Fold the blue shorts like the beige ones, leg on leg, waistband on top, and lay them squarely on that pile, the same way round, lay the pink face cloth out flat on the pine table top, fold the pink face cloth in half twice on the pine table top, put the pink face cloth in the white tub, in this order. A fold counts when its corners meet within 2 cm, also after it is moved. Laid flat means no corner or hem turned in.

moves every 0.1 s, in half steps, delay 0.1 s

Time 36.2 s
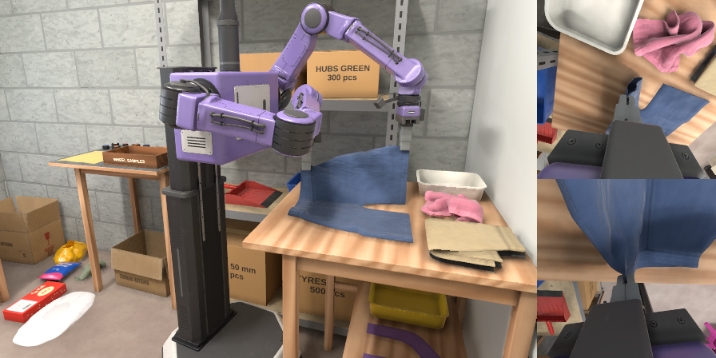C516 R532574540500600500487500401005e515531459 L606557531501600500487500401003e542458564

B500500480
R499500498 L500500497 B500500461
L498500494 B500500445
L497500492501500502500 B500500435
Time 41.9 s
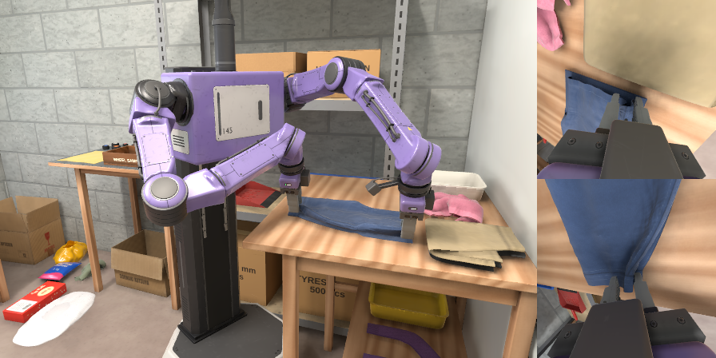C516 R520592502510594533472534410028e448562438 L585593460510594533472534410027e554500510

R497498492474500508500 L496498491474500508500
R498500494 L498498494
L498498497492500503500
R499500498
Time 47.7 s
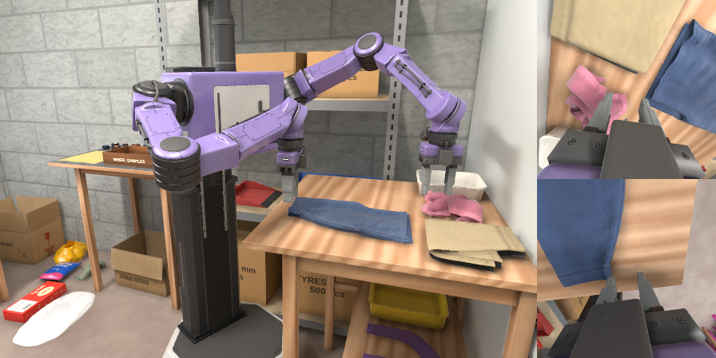C516 R516580487500600500470500405038e457541429 L613578487500600499401500516048e583484555

L513506522502520499500
L508504511502512499500
hold
L501500502
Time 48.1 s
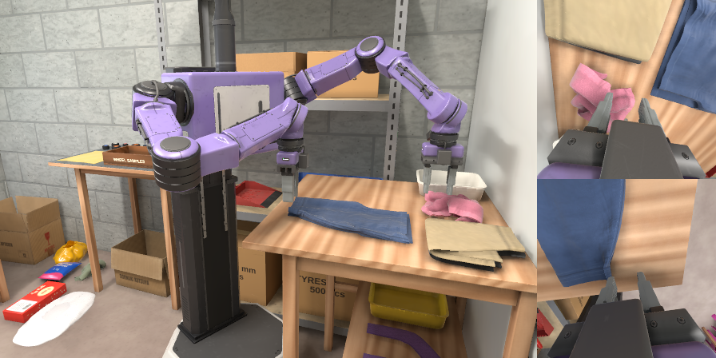C516 R516580487500600500470500405038e457541429 L616579491500600500404500529048e585486559

hold
hold
L493500500
L483502500499500498497
L467508499498500497500
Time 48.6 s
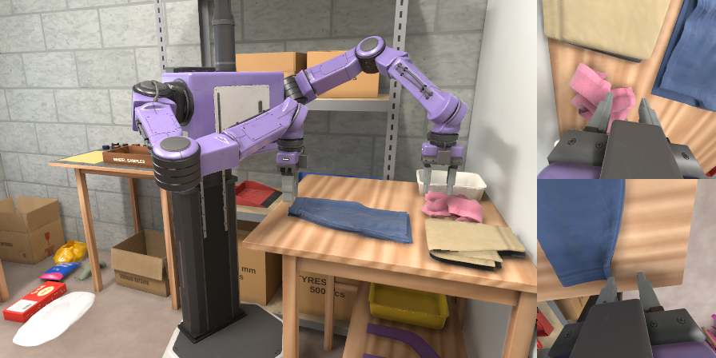C516 R516580487500600500470500405038e457541429 L616579491500600500405500530048e585486559

L456512500497500495500
L446520499498500494500
L442526502497500492500
L443532499497500492493
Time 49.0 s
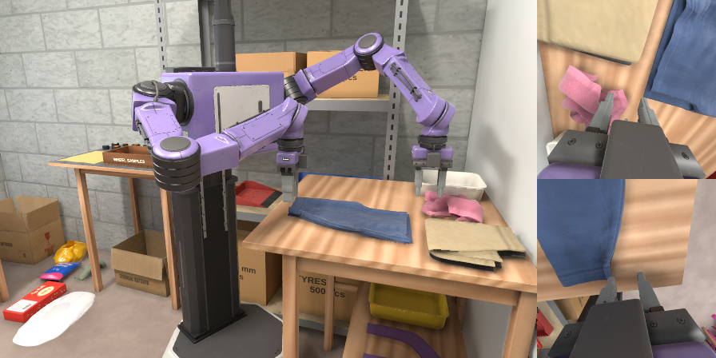C516 R516580487500600500470500405038e457541429 L609581491503600499405503530045e584484560

L447534501497500492491
L451540500498500494500
L455542502498500494500e495500482
L462546502
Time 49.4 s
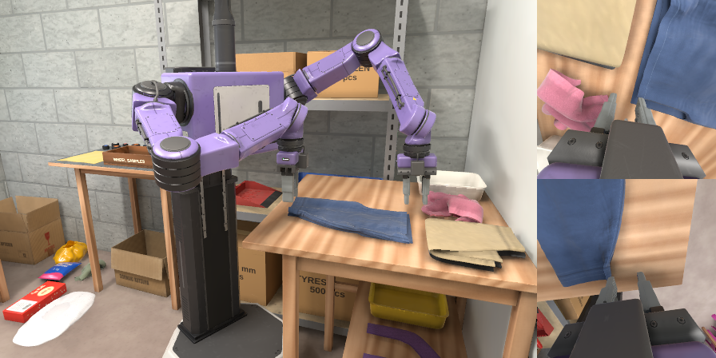C516 R516580487500600500470500405038e457541429 L601587490507600498405507530036e582481558

L468548503
L475542503
L484532502
L491520501
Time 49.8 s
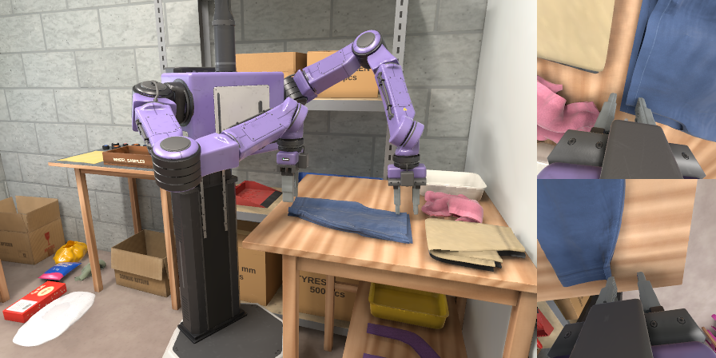C516 R516580487500600500470500405038e457541429 L596594491508600497405509530036e582482554

hold
hold
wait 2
L497500502
L494500502500500500494
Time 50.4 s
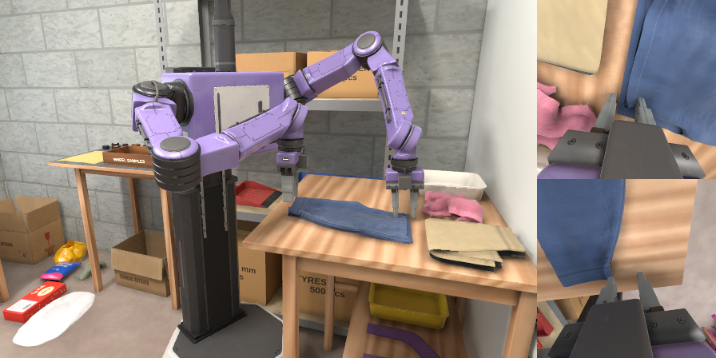C516 R516580487500600500470500405038e457541429 L595595491508600497405509530036e582483553

L492500503
L492500503500500500493
L492500503
L490498502500500500495
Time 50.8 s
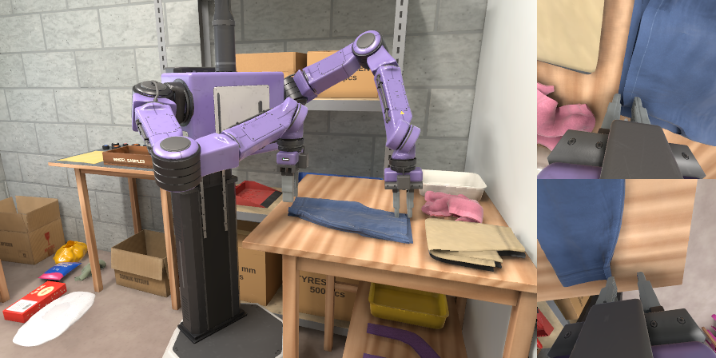C516 R516580487500600500470500405038e457541429 L594595491508600497405509530023e581483553

L488498504
L486498505
L489500505
L492500503
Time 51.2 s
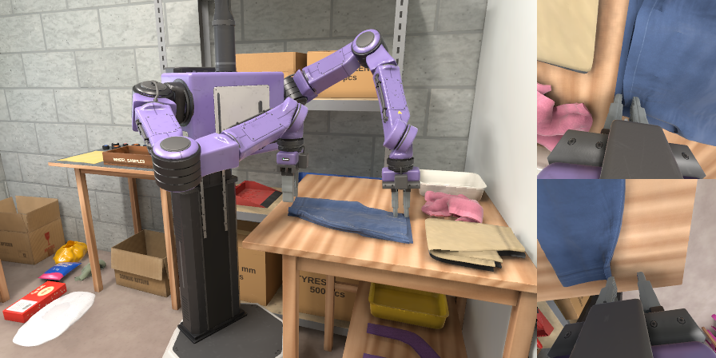C516 R516580487500600500470500405038e457541429 L593595492508600497405509530018e581482553

hold
L498500501500500500491
L500498500500500500491
L500498500500500500494
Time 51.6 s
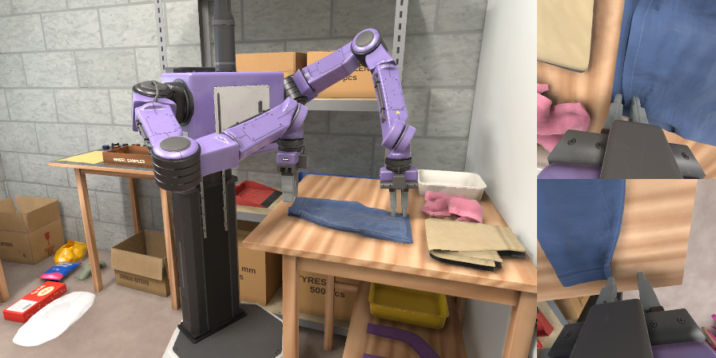C516 R516580487500600500470500405038e457541429 L592595492508600497405509530013e581481553

hold
L500500500500500500495
L500500500
hold
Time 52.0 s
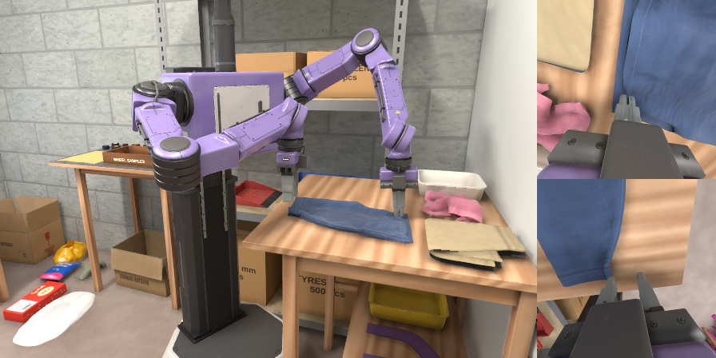C516 R516580487500600500470500405038e457541429 L592595492508600497405509530002e581481553

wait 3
L501496502
L502492503
L505488507
L506486513
L510490517
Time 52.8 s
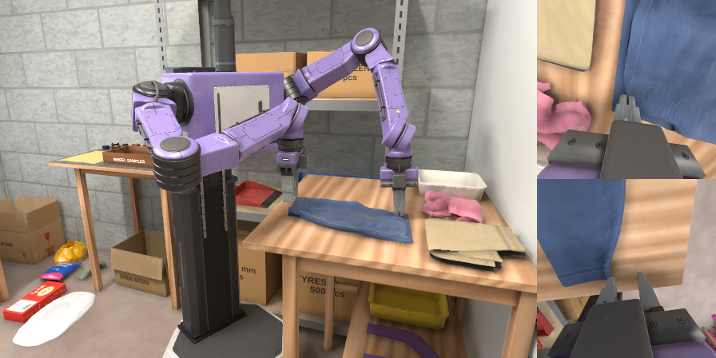C516 R516580487500600500470500405038e457541429 L592594493508600497405509530002e581481554

L513494522
L515498524
L516502526
L513504522
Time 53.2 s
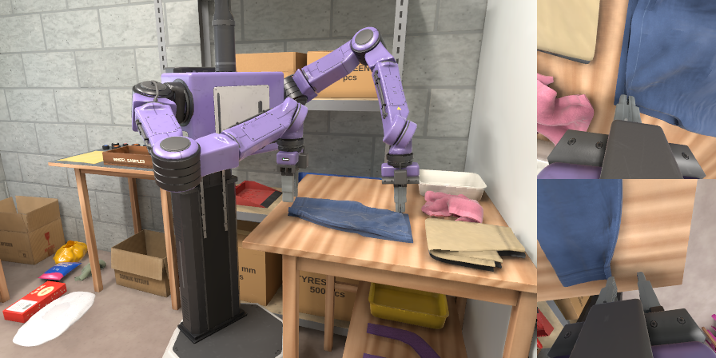C516 R516580487500600500470500405038e457541429 L594593495508600497405509530002e581480557

L512504516
L507502510
hold
hold
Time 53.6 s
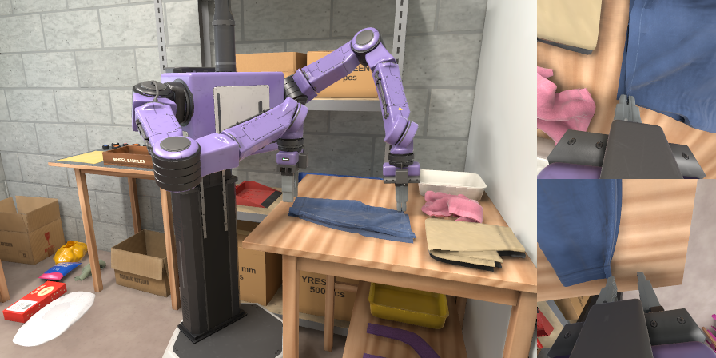C516 R516580487500600500470500405038e457541429 L596594498508600497405509530002e582480559

hold
L499500498
L498500497
L496502491
L495502486
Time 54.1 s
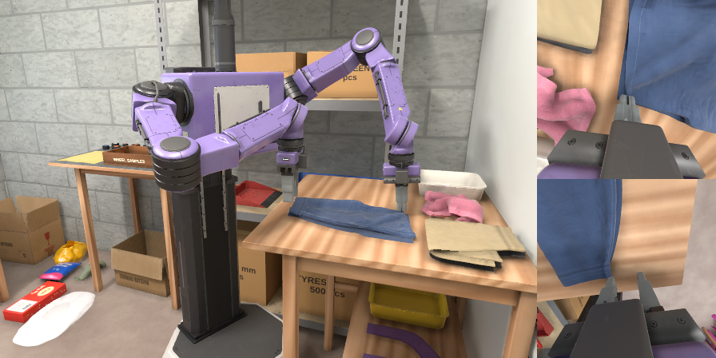C516 R516580487500600500470500405038e457541429 L596594498508600497405509530002e582480559

L494502485
L493502483
L495502486
L495502489e504506495
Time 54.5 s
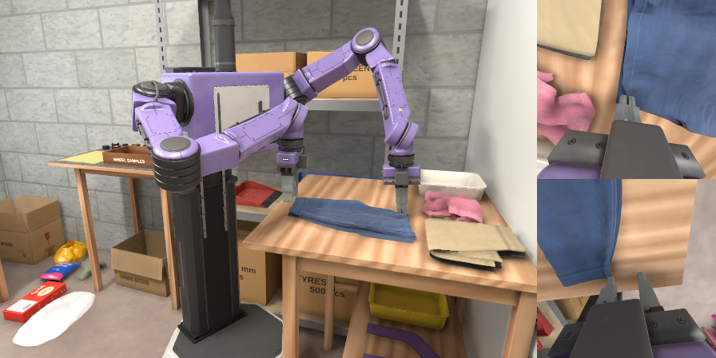C516 R516580487500600500470500405038e457541429 L595594496508600497405509530002e581480557

hold
L498500497
hold
hold
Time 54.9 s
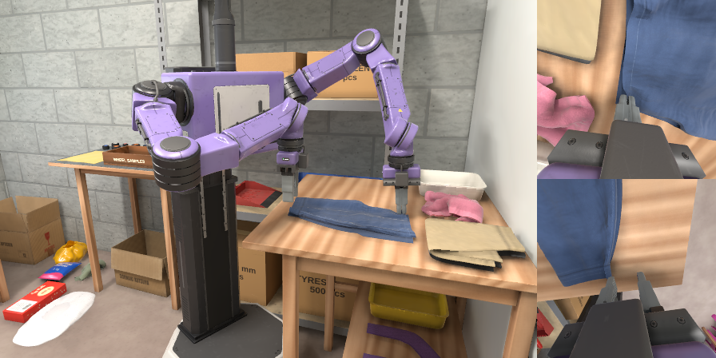C516 R516580487500600500470500405038e457541429 L594594495508600497405509530002e582481556

R509500496
R520498491499500498500
R539498482499500496500 L501500502
R556496475498500494500e518510512 L502500503
R573496468497500492500e524514517
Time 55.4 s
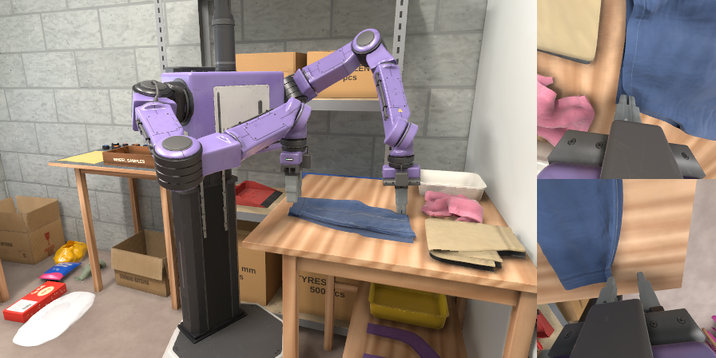C516 R519580485501600500470500405038e458541429 L595594495508600497405509530002e582481556

R587496463498500490500e531516522 L502498506
R596496459496500488500e535514525
R599496457496500488500e537514528 L502498506
R599496457495500486500e538514530 L502500506
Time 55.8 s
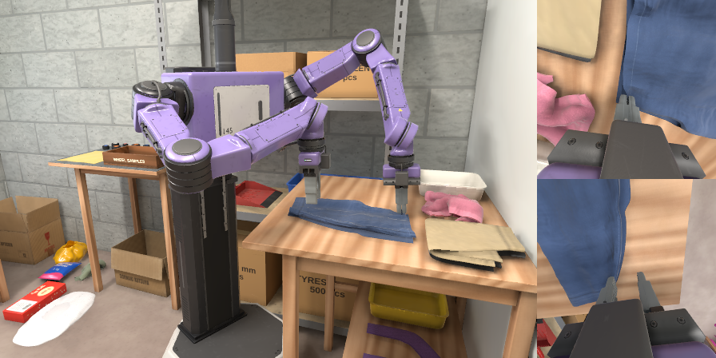C516 R532579480506600498470500405038e462543432 L595594496508600497405509530002e582481557

R599498460495500486500e540514533
R597498461495500486500e541512534 L502500506
R597498461495500486497e543508536
R597498461496500488497e544504538 L502498506
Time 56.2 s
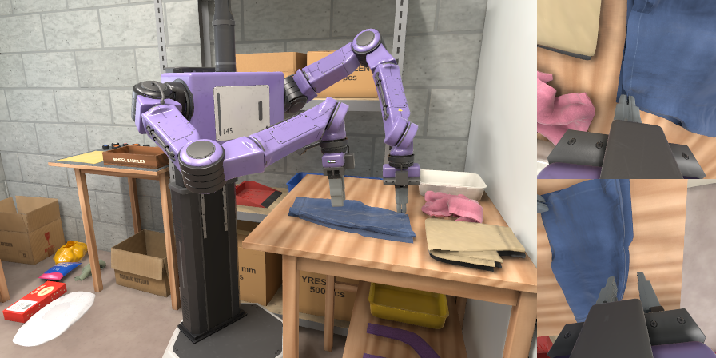C516 R548579474512599496470500405038e468544437 L595594497508600497405509530002e582481558

R598498462496500488500e545500539 L502498506
R597502464496500488500e546496541
R597504464496500488500e547492543 L502500506
R599514464495500489500e548488547 L502500506
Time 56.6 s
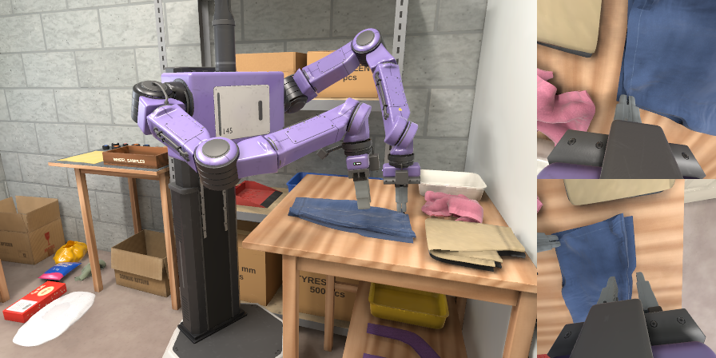C516 R563579468517598495470500405035e475545443 L595594497508600497405509530002e582481559

R599526464495500489500e551486552
R596540466496500491500e552484556 L501498504
R586550469496500491500e545486554 L501498504
R568556474e536488548 L502498506
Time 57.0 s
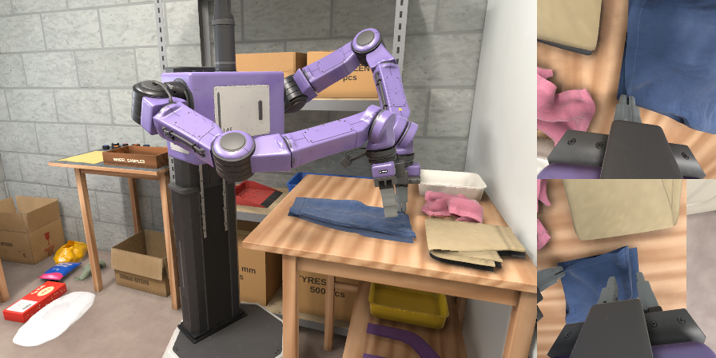C516 R578583463522597493470500405035e483542451 L596594498508600497405509530002e582480559

R548558481e523496540
R529552489
R517542493 L501500502
R508526497
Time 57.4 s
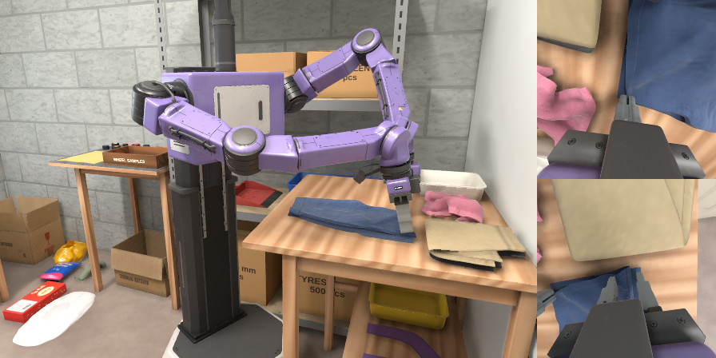C516 R586593460524597492470500405035e489541459 L596594499508600497405509530002e582480560

R503514498
hold
hold
hold
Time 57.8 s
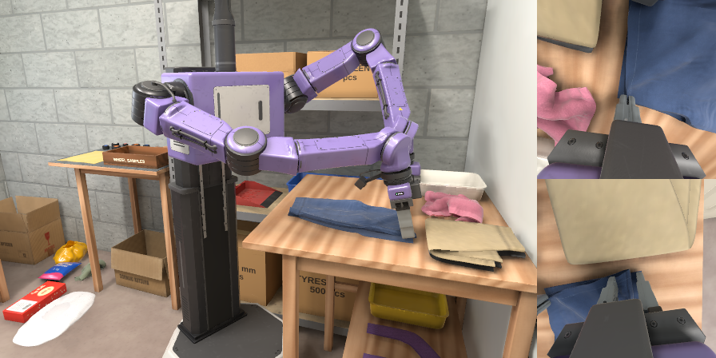C516 R586594460524597492470500405035e489541460 L596594499508600497405509530002e582480560

R500500500500500497491
hold
hold
R500500500500500500500
hold
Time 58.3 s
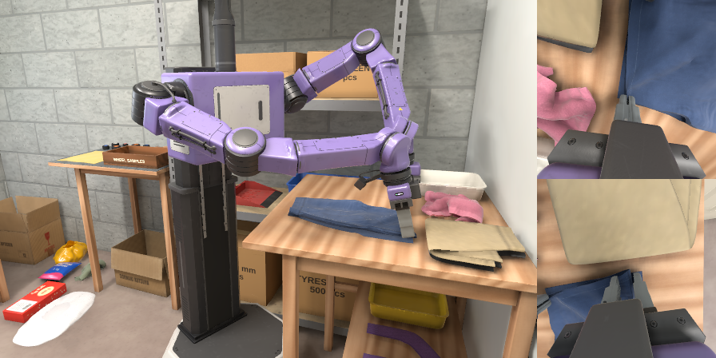C516 R586594460525596492470500405026e488542459 L596594499508600497405509530002e582480560

R500500500500500500492
hold
R500498500500500500491
R500500500500500500491
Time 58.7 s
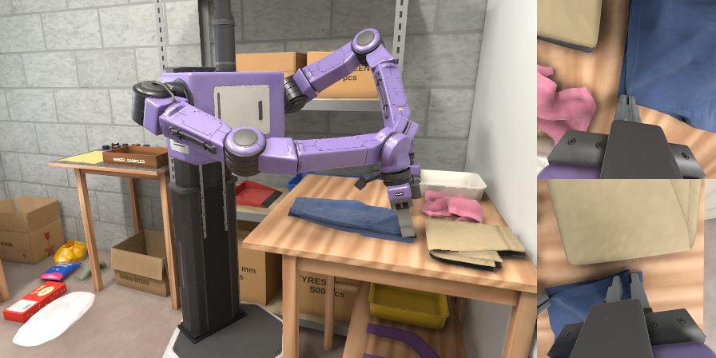C516 R586594460525596492470500405018e489542459 L596594499508600497405509530002e582480560

R500500500500500500495
hold
hold
hold
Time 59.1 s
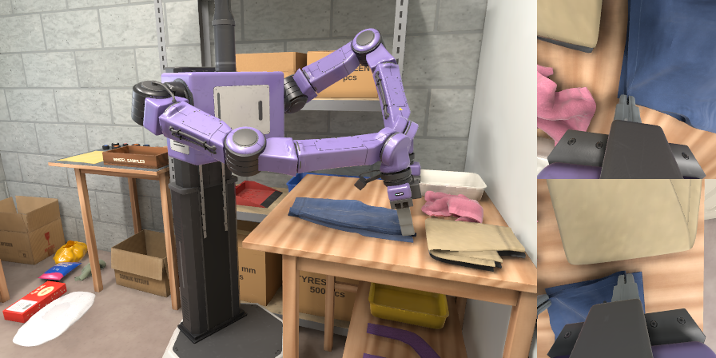C516 R586594460525596492470500405002e489542459 L596594499508600497405509530002e582480560

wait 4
R499498498
R497498495
R494498492
R492500489
R490500485 L499500498
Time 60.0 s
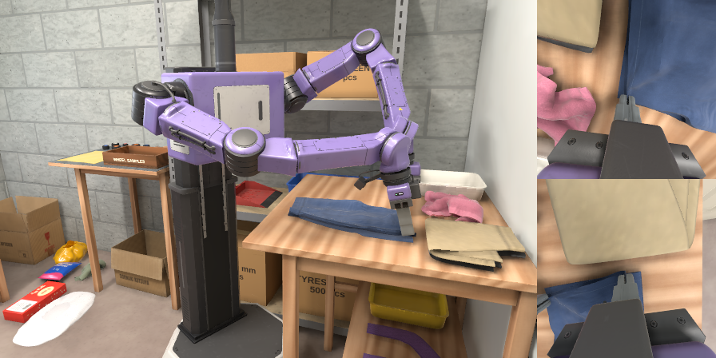C516 R586594459525596492470500405002e488542459 L596594499508600497405509530002e582480560

R487500482
R489498481
R488500479498500501490 L498500501
R490500483
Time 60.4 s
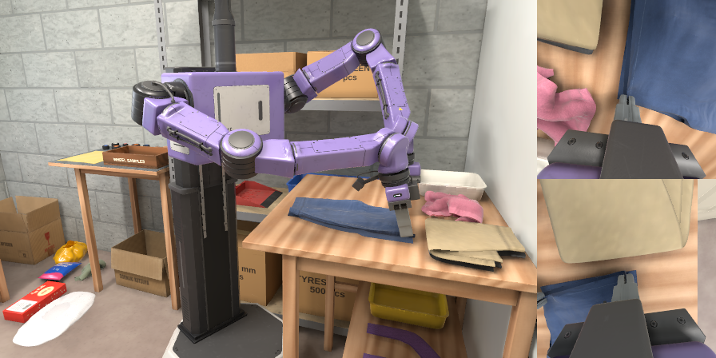C516 R584594457525596493470501405002e487542457 L596594498508600496405509530002e582480560

R491500484 L500500503
hold
hold
hold
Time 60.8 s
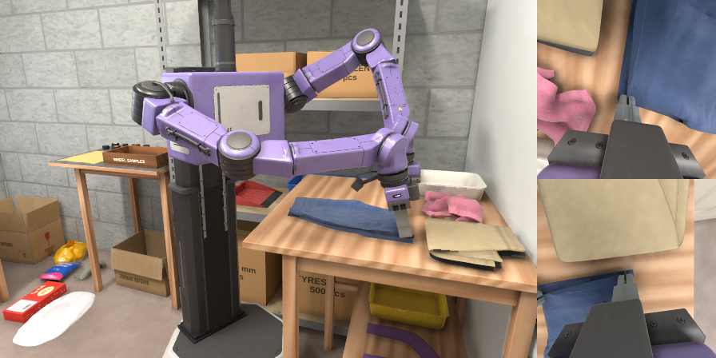C516 R583594456525597494471501404002e486543455 L596593498508600496405509530002e582480560

hold
hold
hold
R498500490498502501511
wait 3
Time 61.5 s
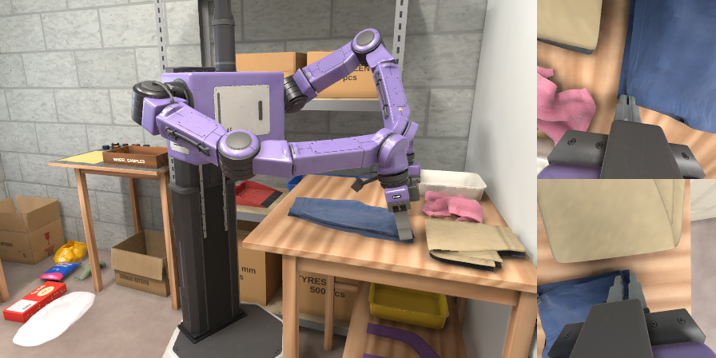C516 R583594455525597493470501405013e486543455 L596594498508600497405509530002e582480560

R499498498498500501507 L502500499500500500512
R498498494 L504500499
R496496491500500500506 L508498497500500500524
R494494485e494506495 L510496498
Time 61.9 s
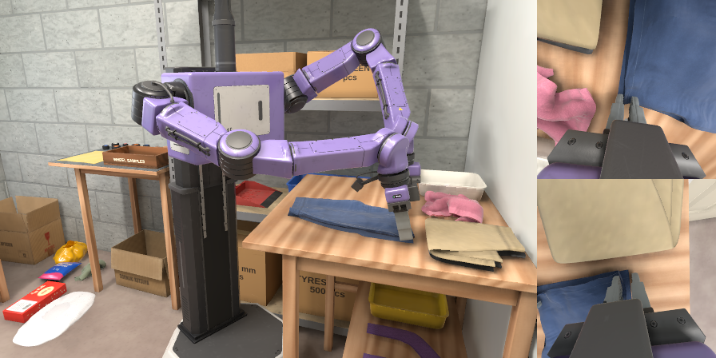C516 R583594455524597492470500405020e486542455 L596594498508600497405509530014e582481560

R493486483500500500504 L512488496500500500506
R495476482 L512478496
R492464481499500498504 L510466498500500500506
R485452476 L508454504
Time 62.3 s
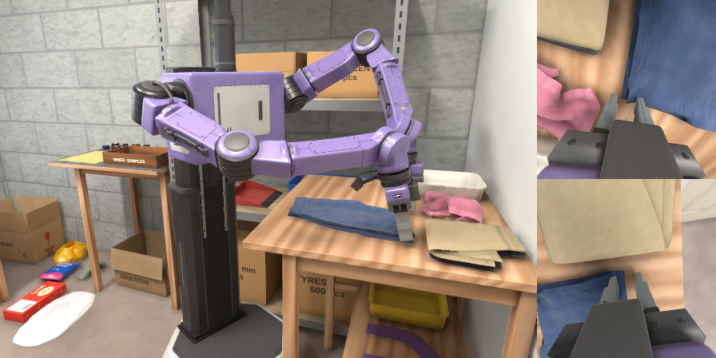C516 R582592452524597493470500405030e485543454 L598592498508600497405509530032e582481560

R476446473500500500504 L504444509500500500506
R471442469e477492467 L499438516
R472450471 L498446514
R482466481 L498464511
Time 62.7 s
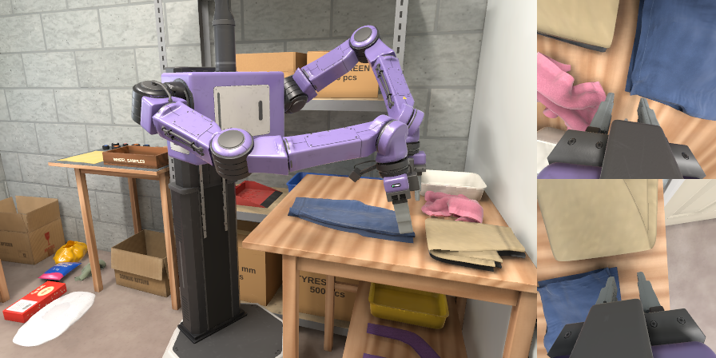C516 R579585448525597492470500405038e482541449 L599585499508600497405509530044e581477565

R490484490
hold
hold
hold
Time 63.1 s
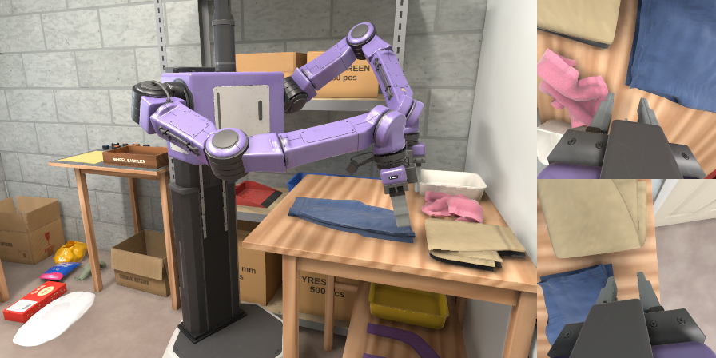C516 R577581446525597492470500405038e481540447 L599580500508600497405509530044e580475568

R503500508
R509502516
R516508530
R523514540500500500497
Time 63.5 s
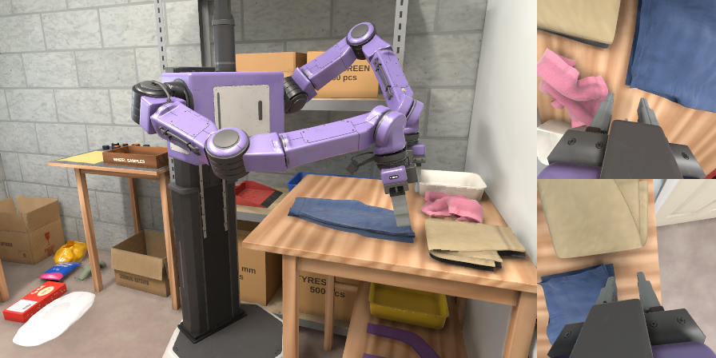C516 R578581447525597492470500405038e481540447 L598580500508600497405509530044e580475568

R525520546
R527526545500500500497e523506535
R525534539
R522540531
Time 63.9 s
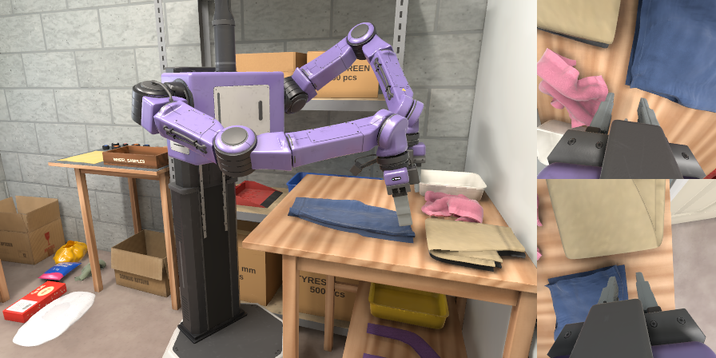C516 R582584454524597492470500405034e484540451 L599580500508600497405509530044e580475568

R517544525
R514546517
R510542510
R506534505
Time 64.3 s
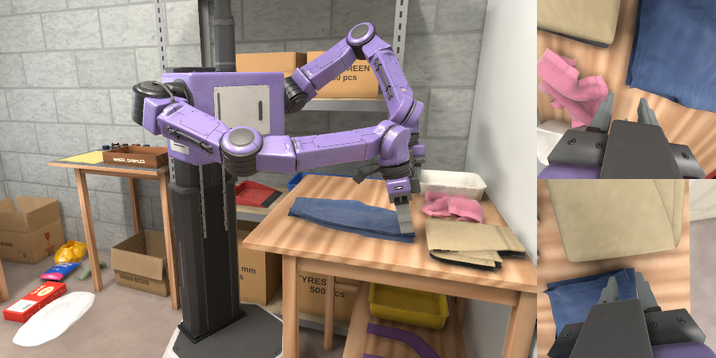C516 R584591458524597493470500405034e487541456 L599580500508600497405509530044e580475568

hold
hold
R500504500
hold
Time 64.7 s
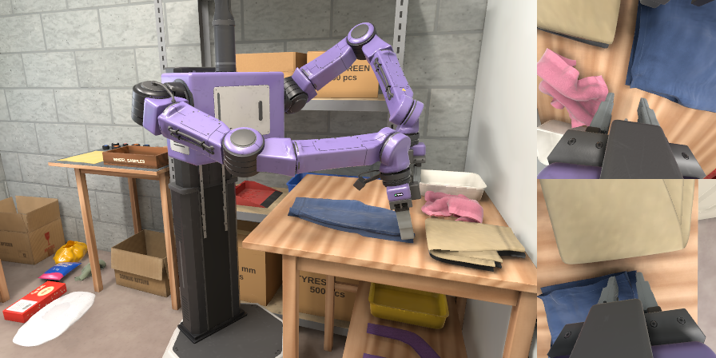C516 R585594458524597492470500405034e488542457 L599580500508600497405509530044e580475568

hold
R500500500500500500490
hold
hold
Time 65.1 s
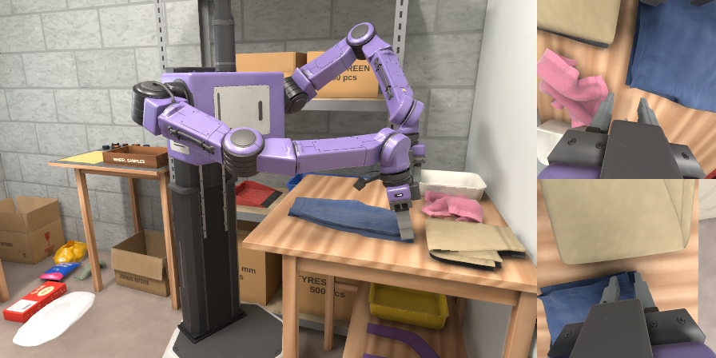C516 R585594458524597492470500405024e488542458 L599580500508600497405509530044e580475568

hold
R500498500500500500492
hold
R500500500500500500492
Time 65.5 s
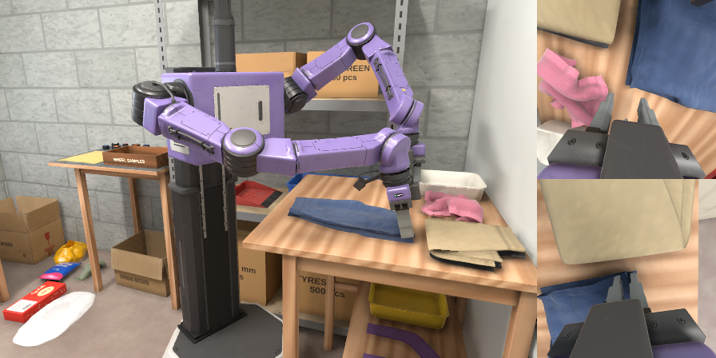C516 R585594458524597492470500405016e488542458 L599580500508600497405509530044e580475568

R500500500500500500492
R500500500499500498495
hold
hold
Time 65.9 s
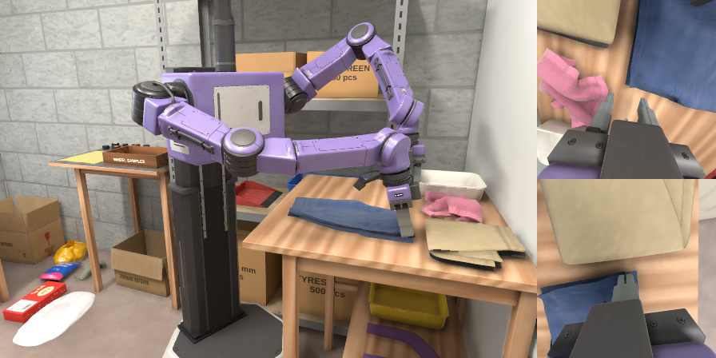C516 R585594458525597492470500405002e488542458 L599580500508600497405509530044e580475568

R498500501500500500500
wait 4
R498500497
R497500495
R491500491
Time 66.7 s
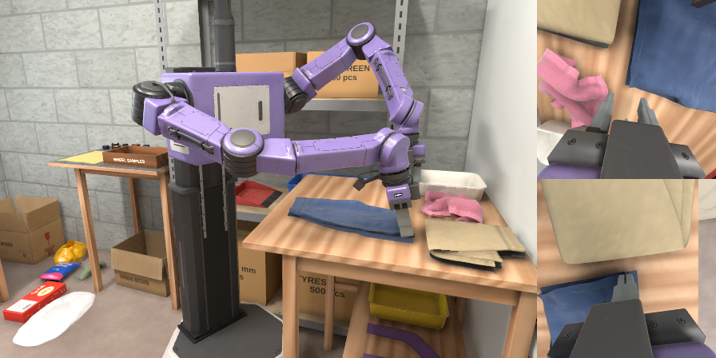C516 R585594458525597492470500405002e487542457 L599580500508600497405509530044e580475568

R489498488e489510491
R485498486
R485498486
R488500486
